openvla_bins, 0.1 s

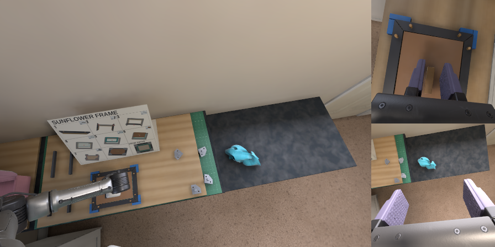R 416 105 238, -3 -19 98, 98 -20 -1, 94. L -371 306 807, -61 38 70, -17 -92 36, 28. Base. Head 10 68. Camera 933, 0 -37 -93

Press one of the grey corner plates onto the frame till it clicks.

128 128 128 128 128 128 255 136 122 124 128 133 141 114 128 128 128 128 128
